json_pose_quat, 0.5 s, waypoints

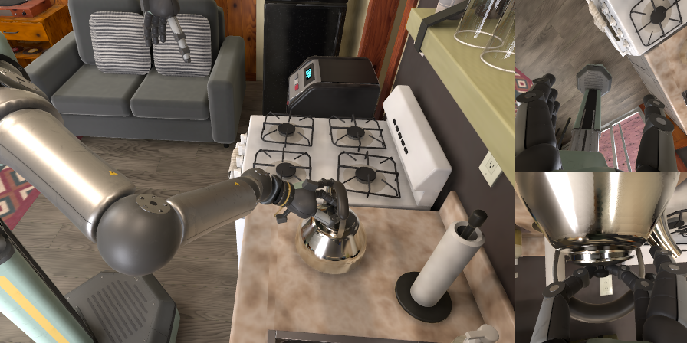R 572 -604 1001, 70 -55 -46, 61 80 -3, 12, tips 0 -16 144, 23 78 145, 0 14 145, -23 77 145. L 479 -75 1278, 0 0 -100, 0 -100 0, 126, tips 0 76 145, 23 -74 147, 0 -74 147, -23 -74 147. Camera 51 -863 1640, 50 53 -68, 73 -68 0
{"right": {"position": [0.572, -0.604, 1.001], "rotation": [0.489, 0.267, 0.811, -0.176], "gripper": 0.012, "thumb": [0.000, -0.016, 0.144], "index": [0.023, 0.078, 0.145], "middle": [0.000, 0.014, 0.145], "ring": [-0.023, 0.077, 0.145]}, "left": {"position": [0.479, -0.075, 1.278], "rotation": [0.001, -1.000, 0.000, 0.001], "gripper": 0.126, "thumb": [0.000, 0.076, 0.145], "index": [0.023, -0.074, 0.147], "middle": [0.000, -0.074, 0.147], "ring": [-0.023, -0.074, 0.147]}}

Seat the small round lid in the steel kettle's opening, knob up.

{"right": {"position": [0.573, -0.605, 0.994], "rotation": [0.484, 0.265, 0.815, -0.177], "gripper": 0.000, "thumb": [0.000, -0.007, 0.140], "middle": [0.000, -0.001, 0.139], "ring": [-0.023, 0.078, 0.145]}, "left": {"position": [0.479, -0.076, 1.278]}}
